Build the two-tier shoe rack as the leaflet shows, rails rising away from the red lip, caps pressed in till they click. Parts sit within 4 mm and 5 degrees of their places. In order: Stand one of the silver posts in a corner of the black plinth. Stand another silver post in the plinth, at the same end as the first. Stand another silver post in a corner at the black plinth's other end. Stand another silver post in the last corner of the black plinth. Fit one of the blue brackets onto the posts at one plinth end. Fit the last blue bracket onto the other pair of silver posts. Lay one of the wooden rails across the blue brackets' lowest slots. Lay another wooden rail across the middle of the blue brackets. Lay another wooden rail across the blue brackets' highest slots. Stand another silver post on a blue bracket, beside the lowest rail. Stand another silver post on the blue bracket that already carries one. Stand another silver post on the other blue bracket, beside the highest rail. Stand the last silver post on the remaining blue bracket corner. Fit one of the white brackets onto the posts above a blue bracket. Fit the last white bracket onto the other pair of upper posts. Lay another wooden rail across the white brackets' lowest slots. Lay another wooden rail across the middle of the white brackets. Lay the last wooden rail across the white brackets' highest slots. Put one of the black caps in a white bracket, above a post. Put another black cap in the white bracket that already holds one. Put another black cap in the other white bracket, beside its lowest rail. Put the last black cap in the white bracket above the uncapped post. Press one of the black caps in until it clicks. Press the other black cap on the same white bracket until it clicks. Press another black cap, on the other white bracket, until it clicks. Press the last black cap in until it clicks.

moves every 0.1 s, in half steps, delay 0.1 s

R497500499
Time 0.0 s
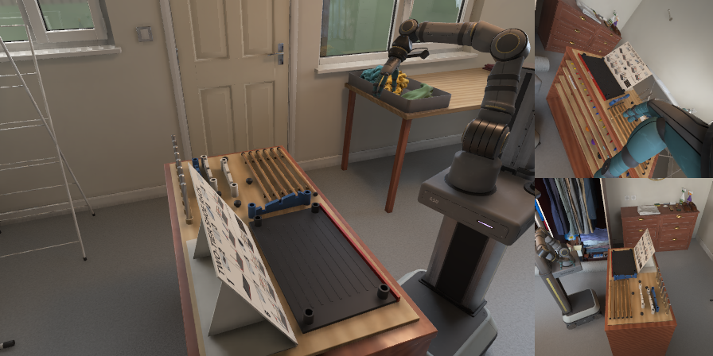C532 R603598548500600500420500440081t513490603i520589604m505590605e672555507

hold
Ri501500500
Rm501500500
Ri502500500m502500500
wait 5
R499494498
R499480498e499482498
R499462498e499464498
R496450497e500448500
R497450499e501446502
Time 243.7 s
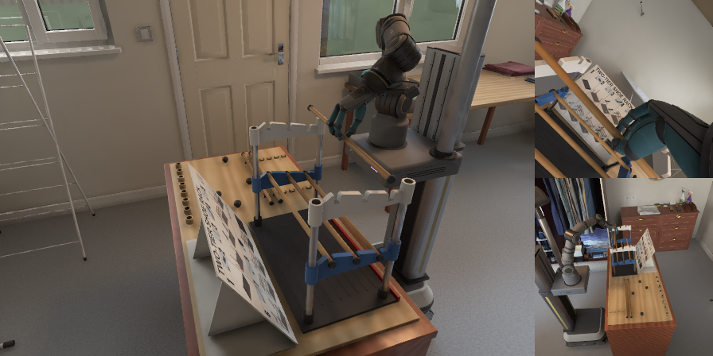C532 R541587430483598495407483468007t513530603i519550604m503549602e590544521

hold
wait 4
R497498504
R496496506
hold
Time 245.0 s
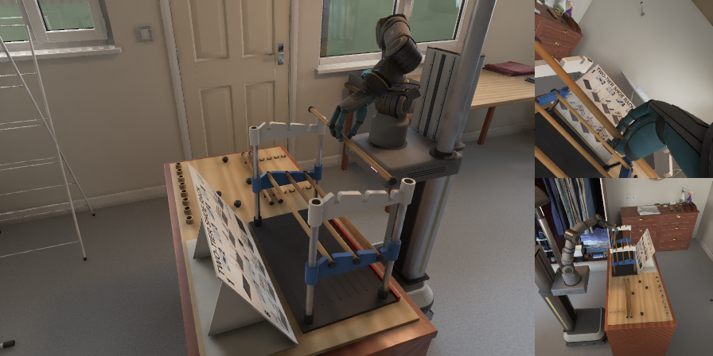C532 R541588430484598494407483468007t513530603i519550604m503549602e590544521

R497558508497488499500
R497560508
R498552505
R499538503499498498500
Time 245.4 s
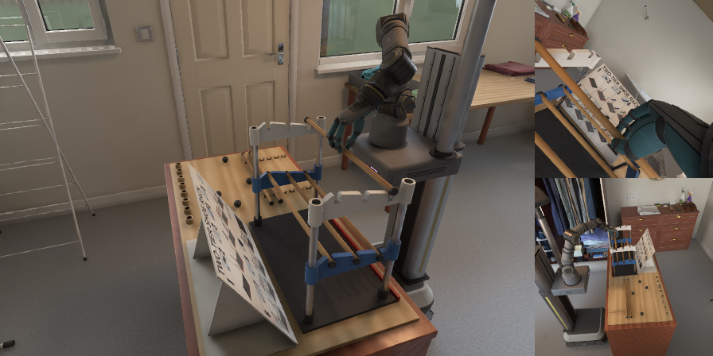C532 R541596431484598493409482463007t513530603i519550604m503549602e591544522

R498524501
hold
hold
hold
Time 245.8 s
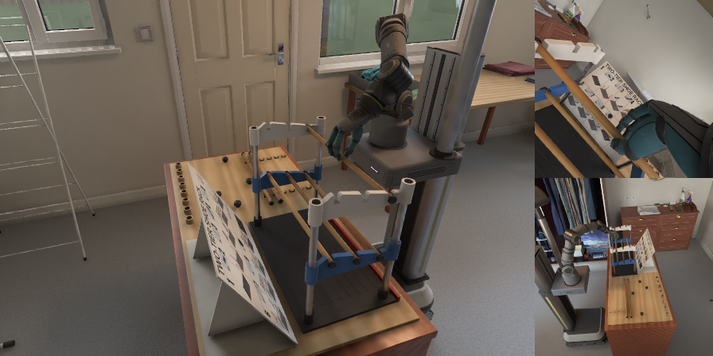C532 R541600431485599492409483463007t513530603i519550604m503549602e590544522

R499498503t501508497i500496498m500496498
R499496503t500503499i500499499m500499499
R499492503t500499500i500501500m500501500
R499484503t500499500i500501500m500502500
R499468503t500498500i500502500m500502500
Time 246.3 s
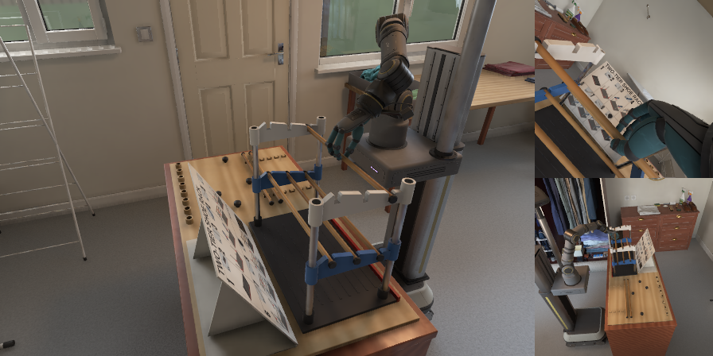C532 R541600431485599492409483463010t513528604i519551603m502550602e590544522

R495452509t500498500i500503500m500502500
R482440536t500497500i500503501m500502501
R467436570500502500500t500495501m501503502
R453448604i501503501m502504502
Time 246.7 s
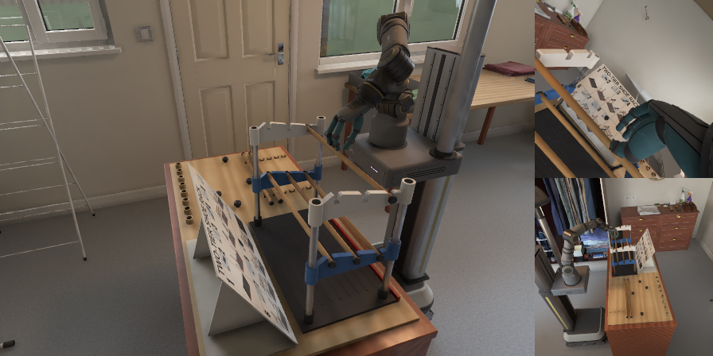C532 R540593433485599492409483463015t513526604i519554604m502553603e592543524

R445462623t500496501
R439480635500502500500i501502501m502503501
R438490636
R438500637502504499500
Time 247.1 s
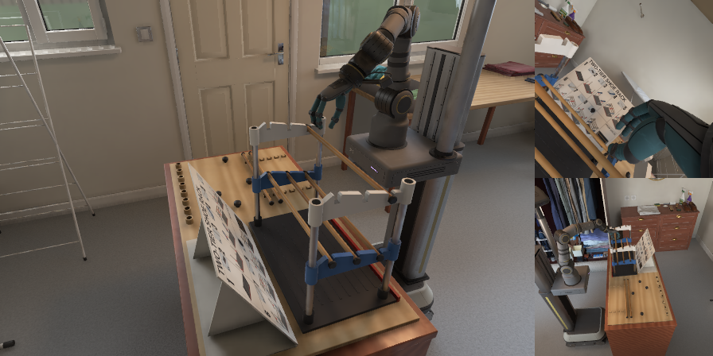C532 R532587452485598492409483463023t513521605i520557605m505557605e601539533

R438504636
R438510636
R438512636500502500500
R438518637500502500500i500501500
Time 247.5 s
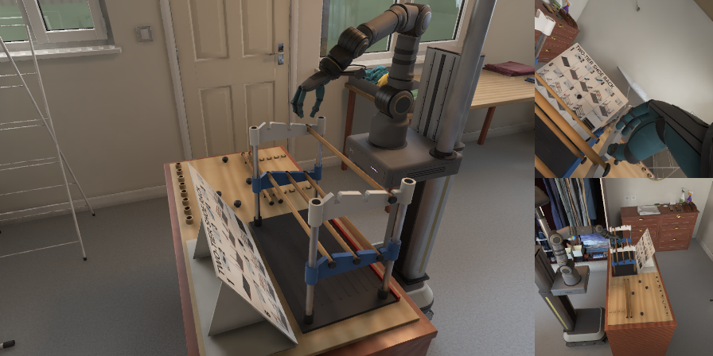C532 R522588473485599493408483465023t513521605i520557605m505557605e611538539

R438520637500504500500
R438526636
R439528633
R440534632503502501500
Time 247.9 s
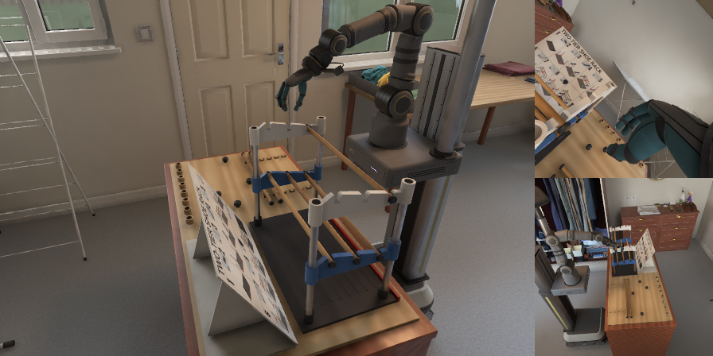C532 R513591494485599492407483466024t513521605i520558605m505557605e614538542

R440540632503502501500
R441546629
R443552629502502499500
R443560624502502499500
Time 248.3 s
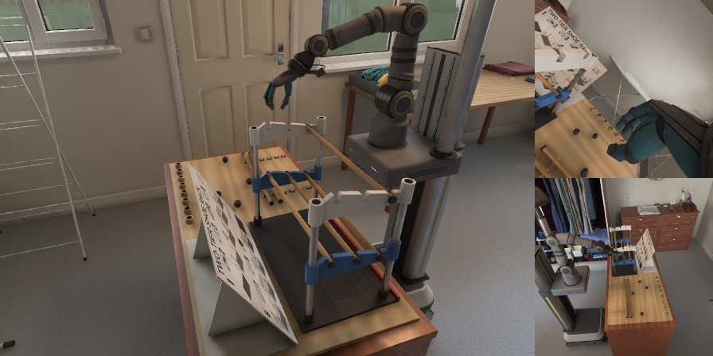C532 R504597515485599493407483467024t513521605i520558605m505557605e610538544

R445570619
R450586607503504501500
R457602593
R470620566
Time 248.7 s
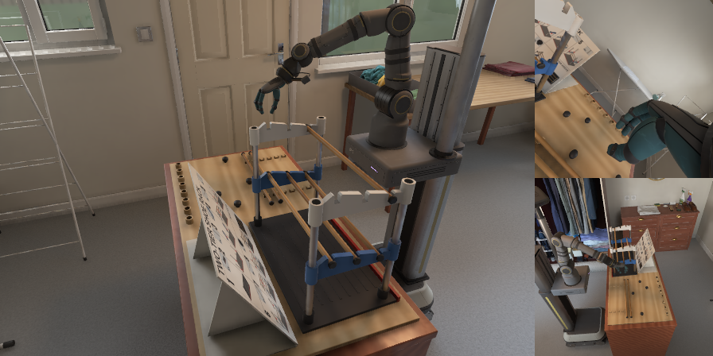C532 R496609533485599494407484468024t513521605i520558605m505557605e600538543

R482634540
R491642518501502502500
R497646508
R499646503502504499500
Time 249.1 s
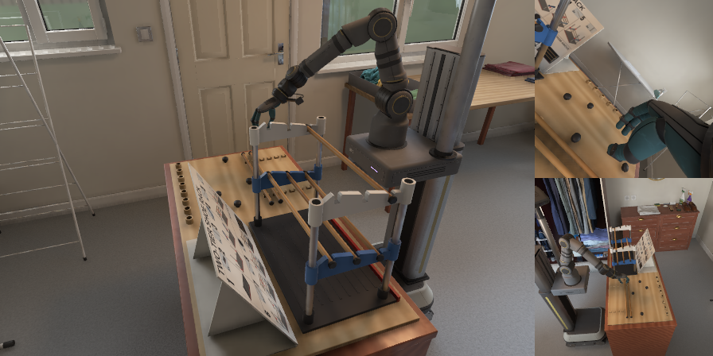C532 R493629539485599494406484469024t513521605i520558605m505557605e587541541

R499642503
R498624501
R498600501501502502500
R498570501
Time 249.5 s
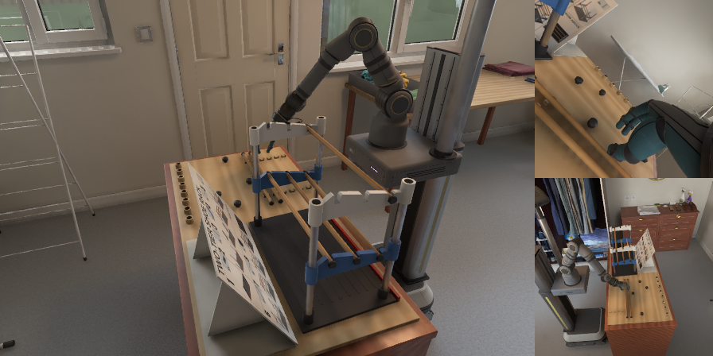C532 R493651540486599495406485470024t513521605i520558605m505557605e573548540

R500546500
R500524500
hold
hold
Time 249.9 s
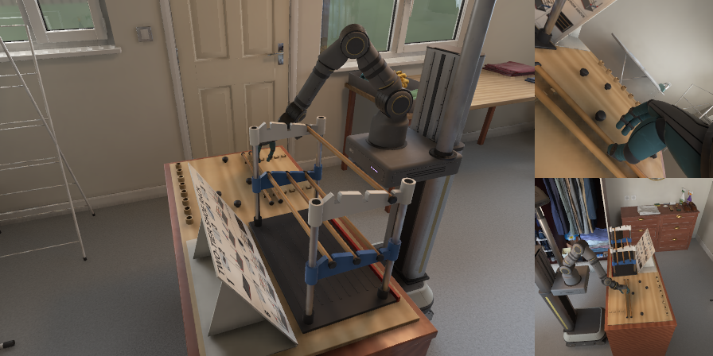C532 R493659540485599495406484471024t513521605i520558605m505557605e567553538

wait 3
R500500500
hold
R501502497
hold
hold
R500500500
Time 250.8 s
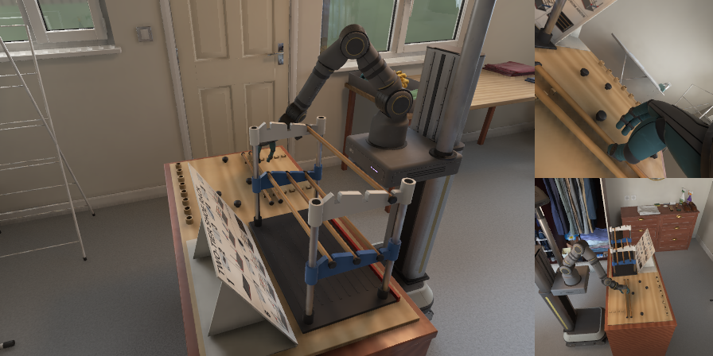C532 R493659539485599495406484471024t513521605i520558605m505557605e567553538

hold
R500504500t500502500i500497500m500498500
R498526496t500505499i499498500m500499500
R499552494t500502500i500498500m500499500
R499570494i500499500m500499500
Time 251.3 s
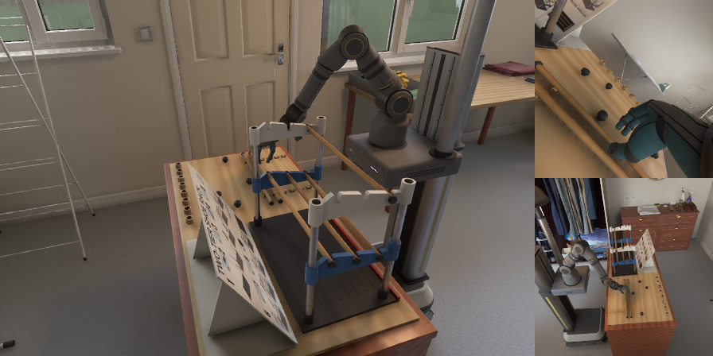C532 R493661539485599495406484471020t513524604i520556605m505556605e566554537

R498572496
R500560500
R500546500e472532498
hold
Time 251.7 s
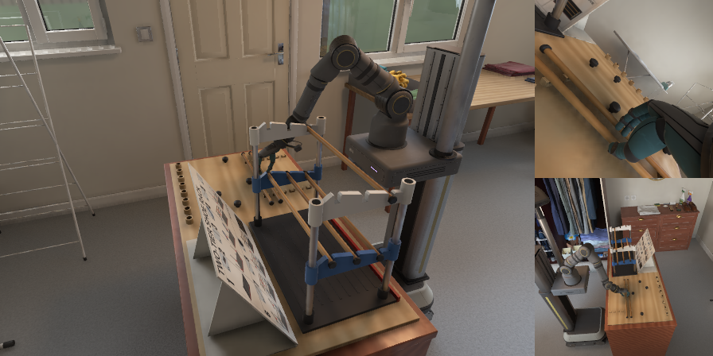C532 R493672538485599495406484471019t513523605i520555605m505555605e559561535

R500514500
hold
hold
hold
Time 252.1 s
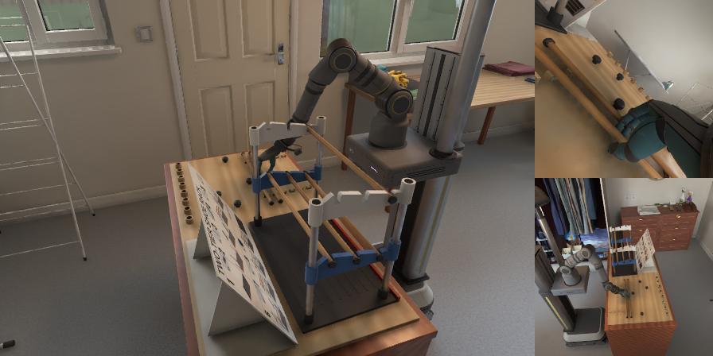C532 R493674538485599495406484471019t513523605i520555605m505555605e557563535

Rt500505500i498497500m499500500
Rt501511497i498494498
Rt501511497i499494498m499496499
Rt501511497i500494498m499494498
Rt501511496i500494498
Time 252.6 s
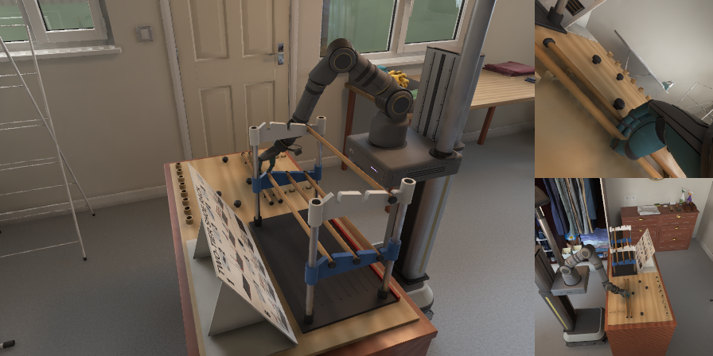C532 R493674538485599495406484471010t514530603i518551604m504555605e557563535

Rt500511496m499494497
Ri499494498
Rm500494497
Rt501511496
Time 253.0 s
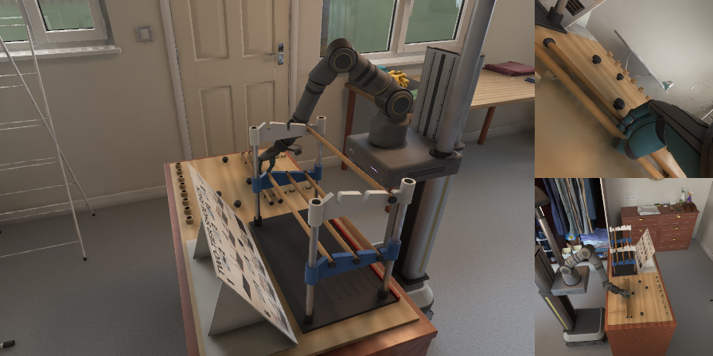C532 R493674538485599495406484471007t513531603i519551604m503551603e557563535

hold
hold
R498494501
R498490501
R498482501
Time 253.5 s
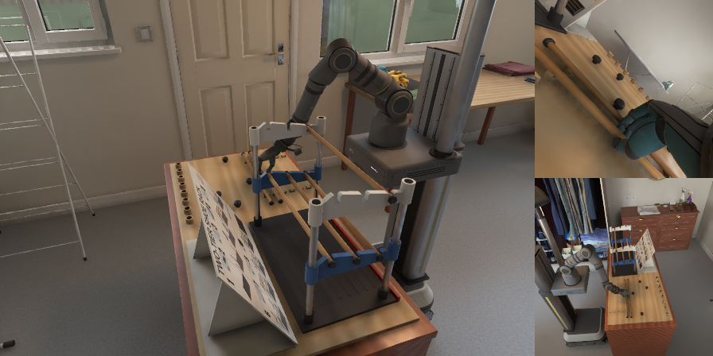C532 R493674538485599495406484471007t513531603i519551604m503551603e557563535

R500476500
R500468500
R500456500
R500424500
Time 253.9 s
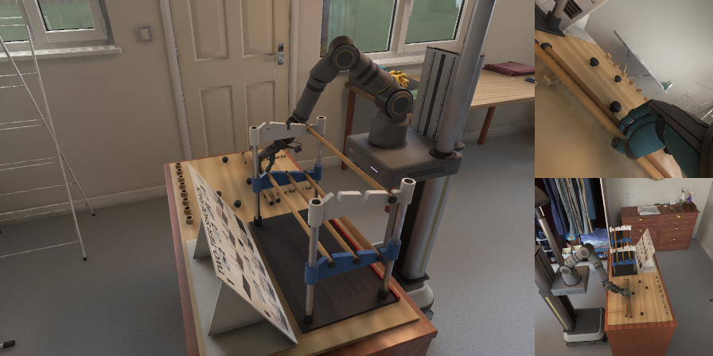C532 R493671538485599495406484471007t513531603i519551604m503551603e559561535

R500390500
R501364502
R501360502
R501394502
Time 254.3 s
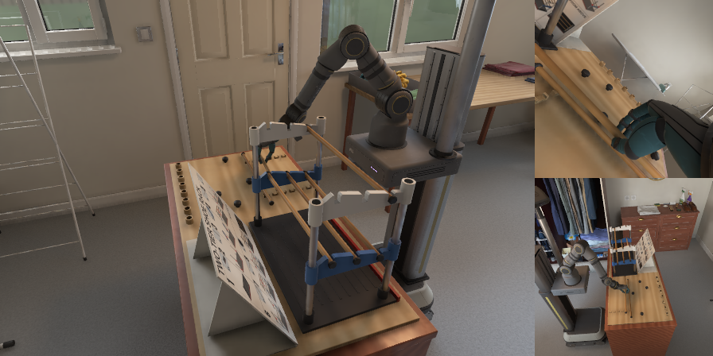C532 R493657538485599495406484471007t513531603i519551604m503551603e568552538

R499438503
hold
hold
hold
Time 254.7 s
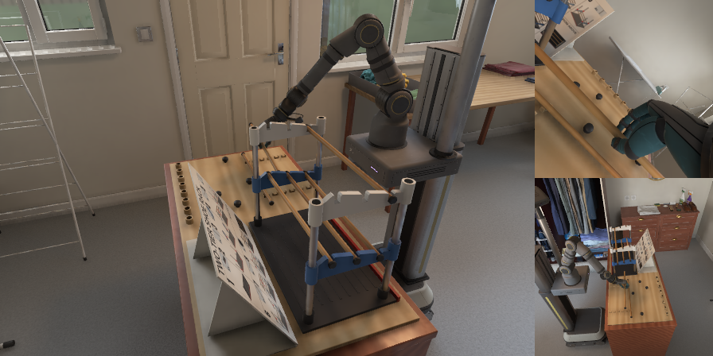C532 R493643538485599495406484471007t513531603i519551604m503551603e578546540

hold
R500456500
R500410500
R499366498500498500500
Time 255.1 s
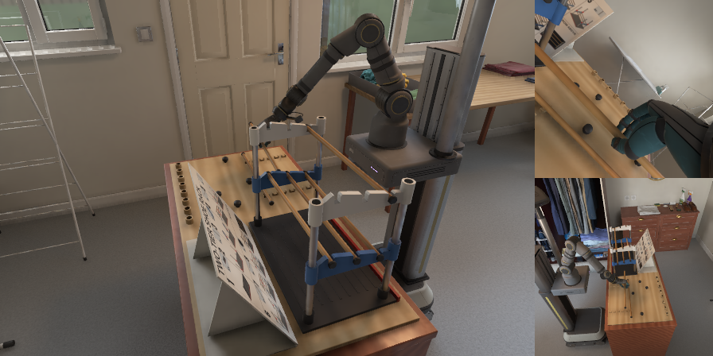C532 R493641538485599495406484471007t513531603i519551604m503551603e578545540

R500352500
R500350500
R499350503
R501348502
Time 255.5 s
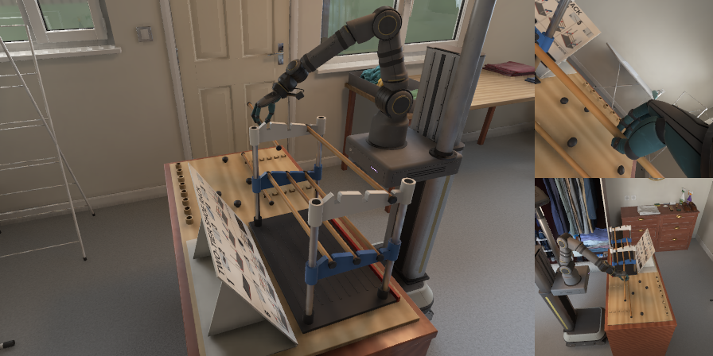C532 R493618538484599495406483469007t513531603i519551604m503551603e591540541

R502350499
R507356479
R515368454
R524388421500500500500
